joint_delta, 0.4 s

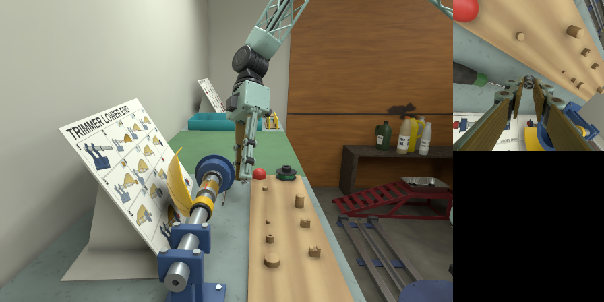R joints 1 49 99 54 45 106, 854 182 78, 4 57 -82, -49 72 48, 20. Torso joints 147. Base. Camera 833 904 347, 9 -96 -28, -100 -9 -1

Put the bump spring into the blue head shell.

R534542466599620651490 B500500500
